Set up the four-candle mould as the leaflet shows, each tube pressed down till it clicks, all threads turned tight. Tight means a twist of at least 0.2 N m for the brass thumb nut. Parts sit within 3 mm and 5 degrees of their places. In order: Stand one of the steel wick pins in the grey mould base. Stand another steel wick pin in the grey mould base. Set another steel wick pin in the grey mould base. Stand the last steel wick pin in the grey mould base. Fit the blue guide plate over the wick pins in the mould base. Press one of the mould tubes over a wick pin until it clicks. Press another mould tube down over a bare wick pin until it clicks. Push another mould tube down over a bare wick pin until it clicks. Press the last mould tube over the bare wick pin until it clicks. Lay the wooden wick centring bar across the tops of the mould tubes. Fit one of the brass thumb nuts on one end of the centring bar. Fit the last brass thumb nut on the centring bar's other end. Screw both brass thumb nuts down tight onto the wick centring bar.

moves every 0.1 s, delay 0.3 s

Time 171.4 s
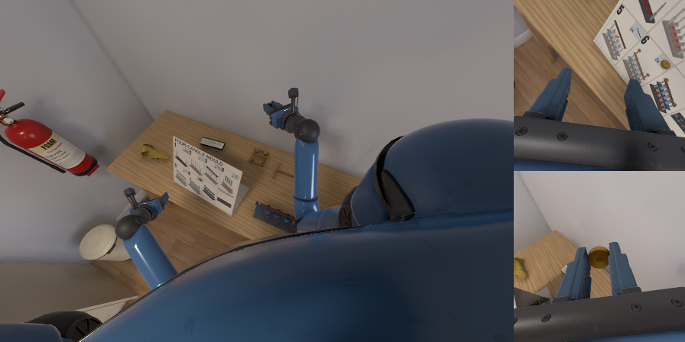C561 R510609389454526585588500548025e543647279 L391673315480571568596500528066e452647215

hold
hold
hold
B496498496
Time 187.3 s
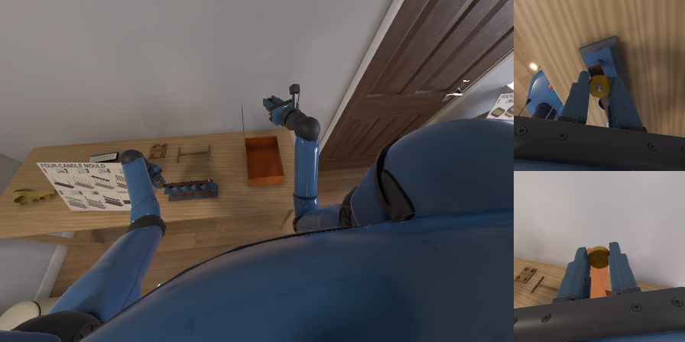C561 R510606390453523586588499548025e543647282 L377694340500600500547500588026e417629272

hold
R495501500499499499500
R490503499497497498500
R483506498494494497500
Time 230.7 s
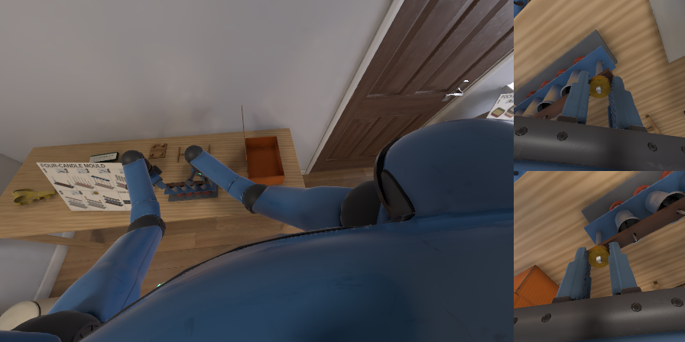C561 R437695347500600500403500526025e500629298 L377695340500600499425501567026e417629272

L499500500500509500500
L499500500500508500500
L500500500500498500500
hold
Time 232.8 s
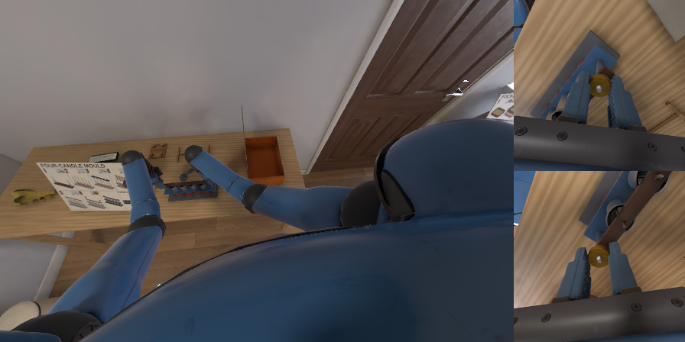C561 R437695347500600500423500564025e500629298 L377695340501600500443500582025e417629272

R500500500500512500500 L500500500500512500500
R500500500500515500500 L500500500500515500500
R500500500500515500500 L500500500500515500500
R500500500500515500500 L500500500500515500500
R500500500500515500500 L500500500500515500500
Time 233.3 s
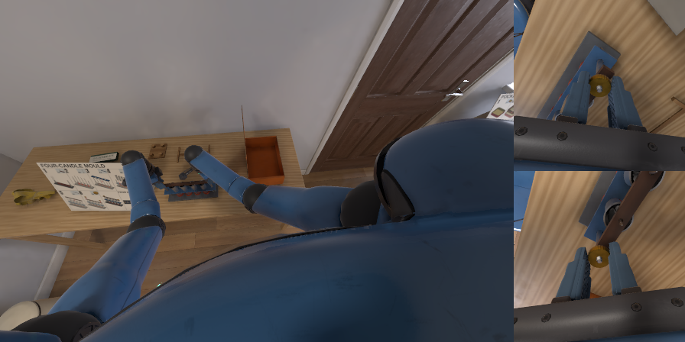C561 R437695347500600500430500572026e500629298 L377695340501600500452500588025e417629272

R500500500500515500500 L500500500500515500500
R500500500500515500500 L500500500500515500500
R500500500500515500500 L500500500500515500500
R500500500500514500500 L500500500500515500500
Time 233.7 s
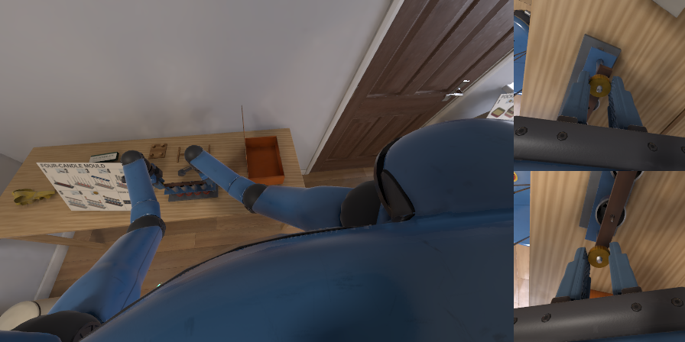C561 R437695347500600500448500585026e500629298 L377695340501600500472500596026e417629272

R500500500500514500500 L500500500501515500500
R500499500500513500500 L500500501501514500500
R500499500500509500500 L500500501500508500500
hold
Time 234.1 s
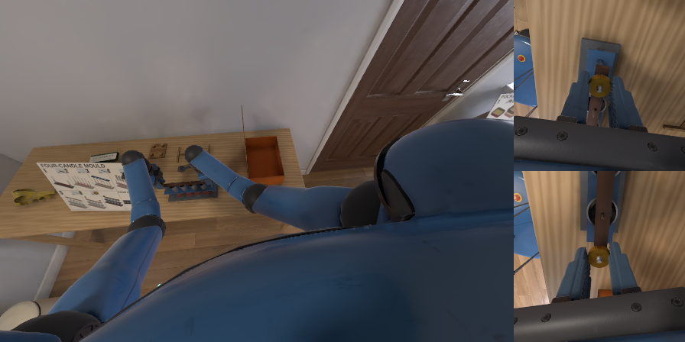C561 R437695347500600500467500594026e500629299 L377695340500600500494500600026e417629272

hold
hold
hold
hold
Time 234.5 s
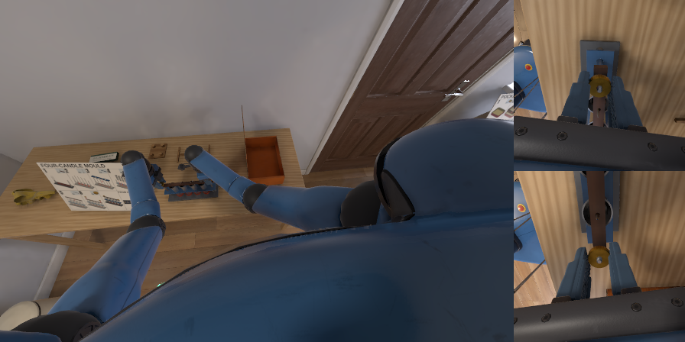C561 R437695347500600500477500597026e500629299 L377695340501600500504500600026e417629272

hold
hold
R500499500500501500512 L500499501500500500512
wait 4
L500500499
hold
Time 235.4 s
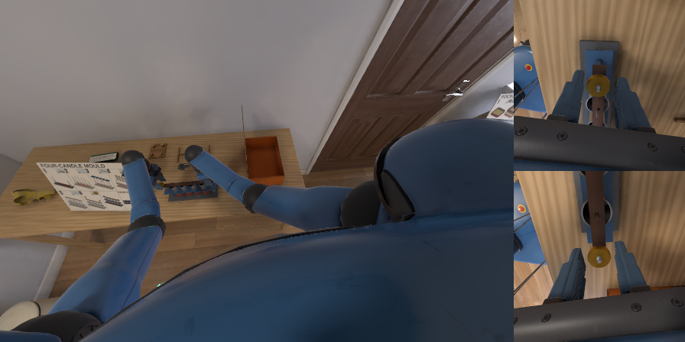C561 R437695347500600500477500597038e500629298 L377695340501600500504500600038e417629272

hold
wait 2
L500500500500489500500
L500500500500478500500
L500499500500474500500
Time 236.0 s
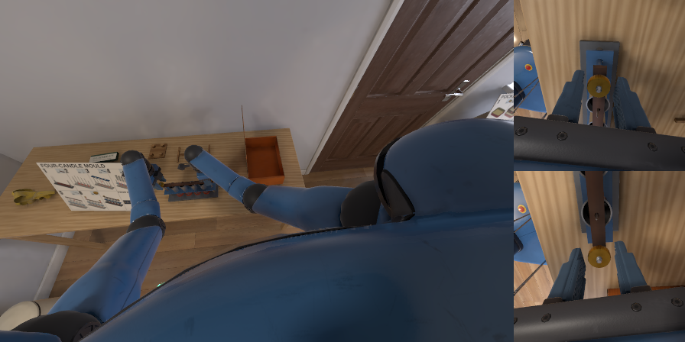C561 R437695347500600500478500597038e500629298 L377695340501600500504500600038e417629272

L500499500500474500500
L501500500500474500500
L501500500500476500500
L500499500500486500500
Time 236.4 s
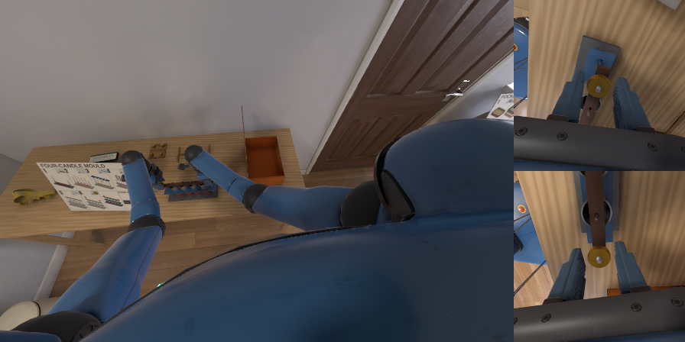C561 R437695347500600500478500597038e500629298 L377695340501600500473500596038e417629271

hold
L500500499500499500500
L500500499500500500462
hold
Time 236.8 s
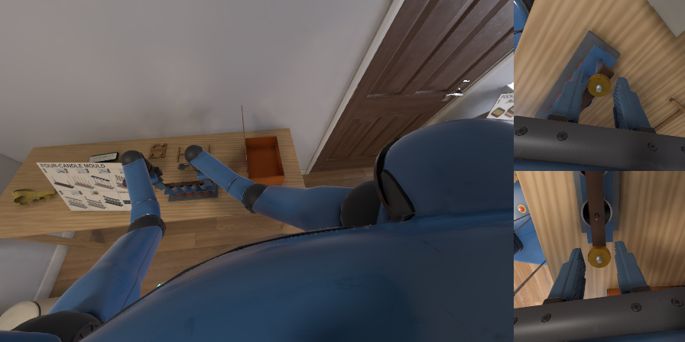C561 R437695347500600500478500597038e500629298 L377695340501600500447500585038e417629271

hold
hold
hold
hold
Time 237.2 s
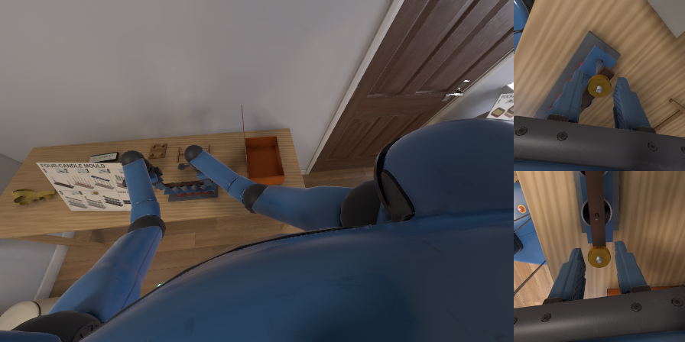C561 R437695347500600500478500597038e500629298 L377695340501600500447500585038e417629271

L500500500500502500500
L500500500500511500500
L500500500500521500500
L500500500500525500500
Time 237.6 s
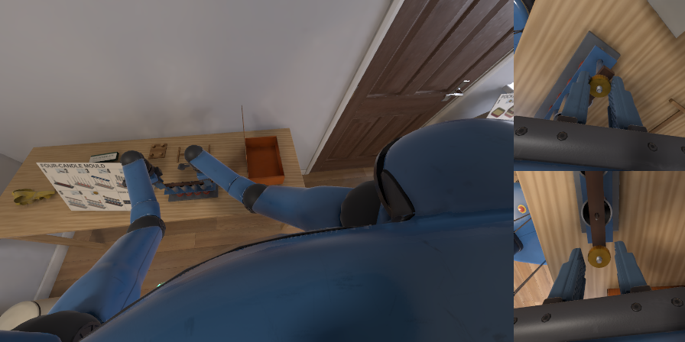C561 R437695347500600500478500597038e500629298 L377695340501600500448500585026e417629271

L500500500500526500500
L500499500500527500500
L500499500500526500500
L500499501501516500500
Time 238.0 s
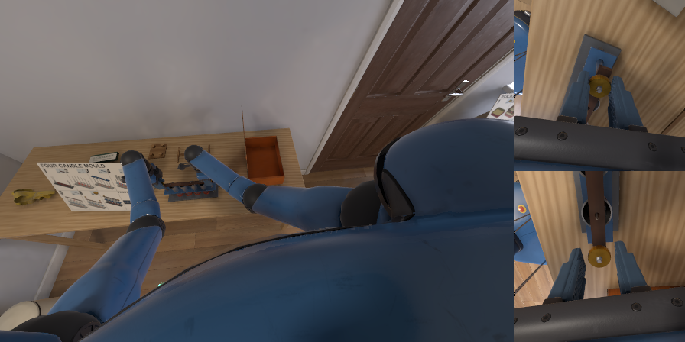C561 R437695347500600500478500597038e500629298 L377695340501600500475500597027e417629271

hold
hold
L500500501500500500512
hold
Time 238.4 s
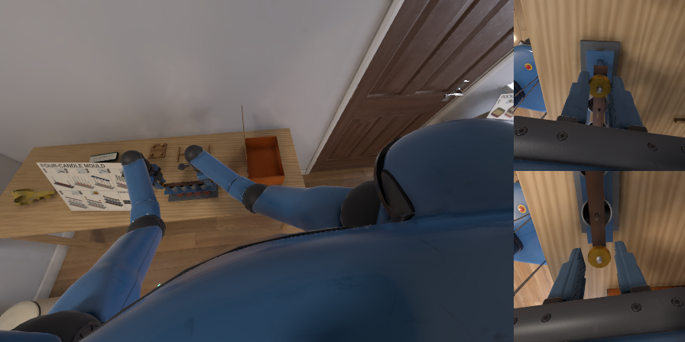C561 R437695347500600500478500597038e500629298 L377695340501600500504500600026e417629272

hold
hold
hold
L501500499
hold
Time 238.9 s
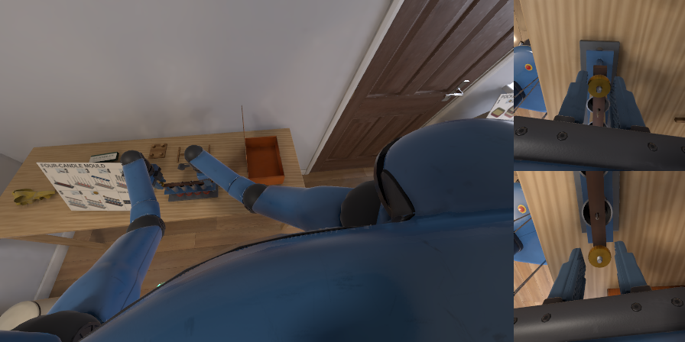C561 R437695347500600500478500597038e500629299 L377695341501600500504500600036e417629272

hold
hold
hold
hold
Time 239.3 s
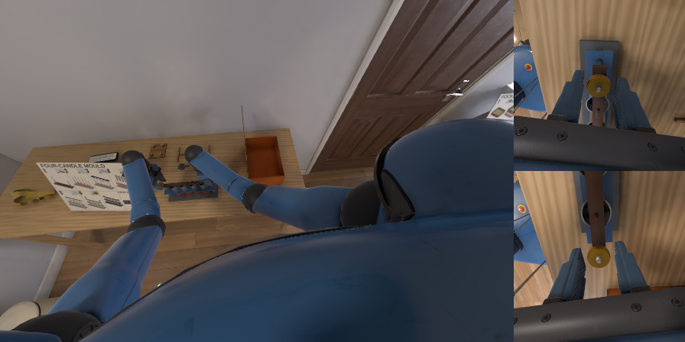C561 R437695347500600500478500597038e500629298 L377695340501600500504500600038e417629271

R500496500 L500496500
R501492499 L500492500
R502488498 L501487499
R503484497500500501500 L502482497501500499500
R505479495500501505500 L505478494504499497500
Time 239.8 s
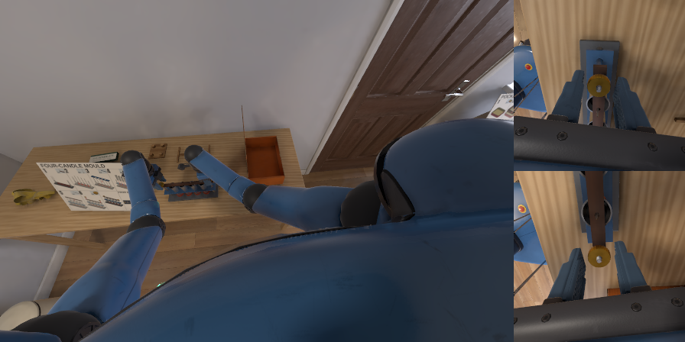C561 R437694347500600500478500597038e500629298 L377695340501600500504500600038e417629271

R508477493500502508500 L508478489506498496500
R512478489501502510500 L510479485511497498500
R516480487503502512500 L511480483515497502500
R518481485506502513500 L512481481515498505500
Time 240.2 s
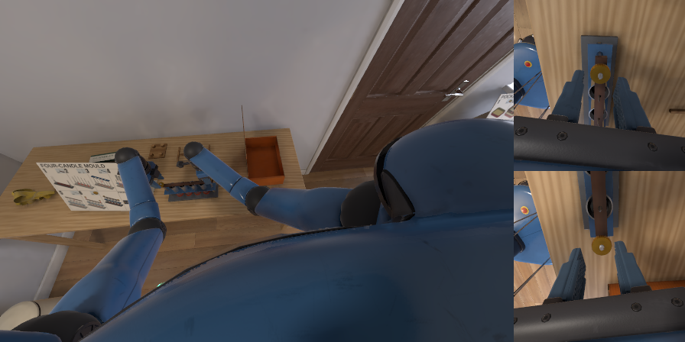C561 R438687345496600500478499598038e503631296 L379687339503600503504497600038e418631269

R518481486508501513500 L511481481514498507500
R518481487511500512500 L510482481513499510500
R516483489512500510500 L509483482511500512500
R514485491512500507500 L507485485508501512500
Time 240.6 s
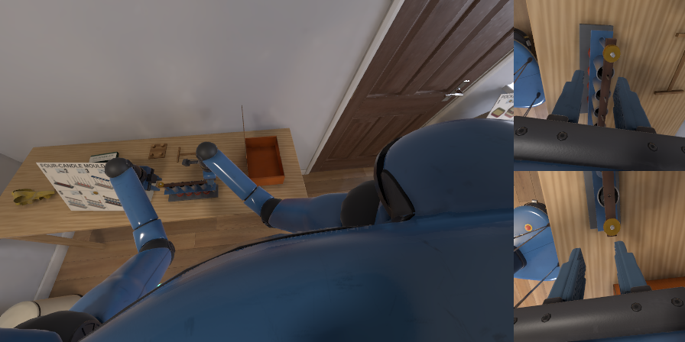C561 R444678340479598505482491598038e516640288 L383678332500597522500478597038e425641254

R512488493511500504500 L505488488506501511500
R508492495508499502500 L503492491504501509500
R504495497505499501500 L502495494502500506500
R502498499
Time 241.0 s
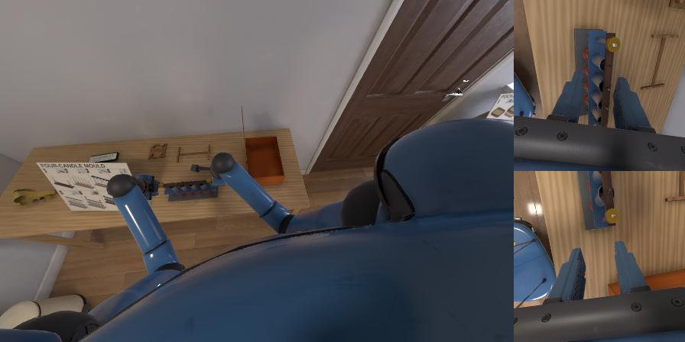C561 R451670336464591522485471595038e530646276 L387671325484591538505462592038e435646239

hold
hold
hold
hold
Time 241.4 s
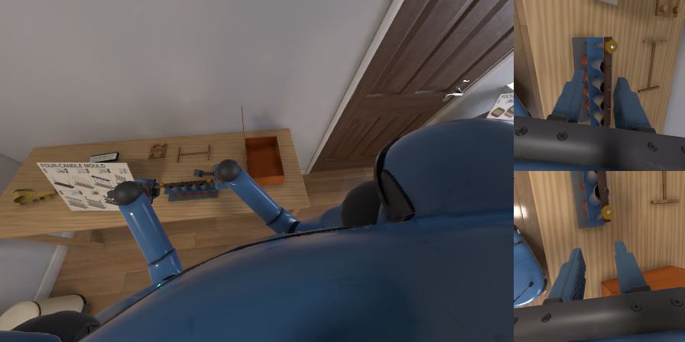C561 R454667334462588529484463592038e534647272 L388668322476588542509459591038e439647234

hold
R500500499
hold
R500501500
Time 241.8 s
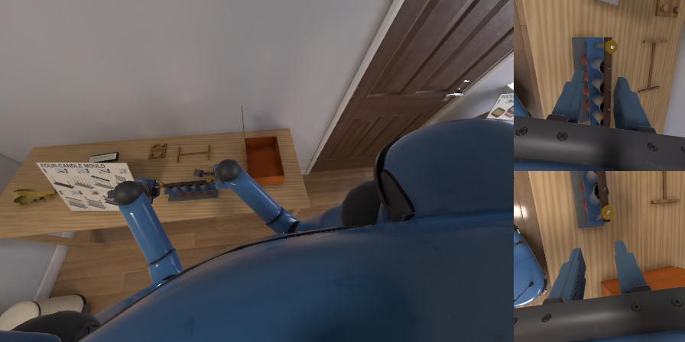C561 R454668334462588529484463592038e535647272 L388668322476588542509459591038e439647233

hold
hold
hold
hold
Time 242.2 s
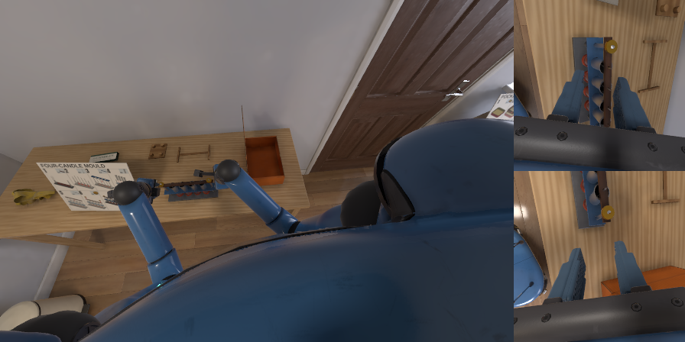C561 R454668334462588529484463592038e535647272 L388668322476588542509459591038e439647234

hold
hold
hold
hold
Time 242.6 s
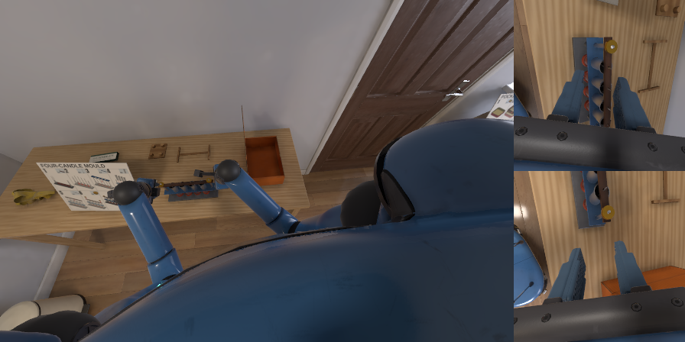C561 R454668334462588529484463592038e535647272 L388668322476588542509459591038e439647234

hold
hold
hold
hold
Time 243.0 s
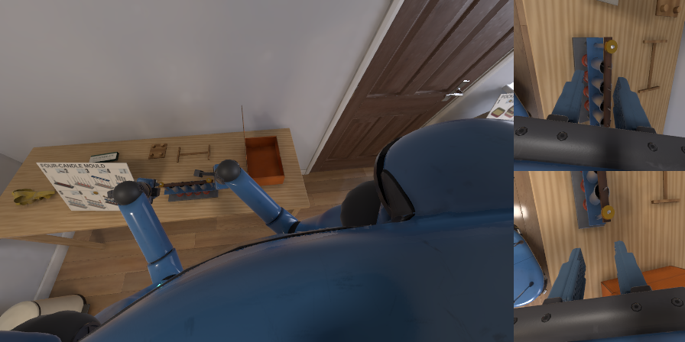C561 R454668334462588529484463592038e535647272 L388668322476588542509459591038e439647234

done
